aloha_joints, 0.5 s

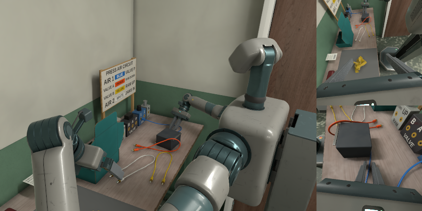R joints 38 49 -17 53 -91 94 -93, 626 -517 821, 14 63 -76, 98 -21 0, 20. L joints 8 73 35 125 126 -101 153, 367 386 1186, 16 -62 -77, -97 -26 0, 128. Torso joints 729. Base. Camera -88 813 1649, 48 -78 -39, -84 -54 5
[0.148, 1.271, 0.611, 2.178, 2.203, -1.768, 2.664, 1.00, 0.664, 0.854, -0.302, 0.927, -1.593, 1.637, -1.626, 0.16, 0.729, 0.000, 0.000, 0.000]

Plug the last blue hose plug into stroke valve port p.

[0.148, 1.271, 0.611, 2.178, 2.203, -1.768, 2.663, 1.00, 0.662, 0.851, -0.304, 0.923, -1.594, 1.632, -1.628, 0.05, 0.729, 0.000, 0.000, 0.000]
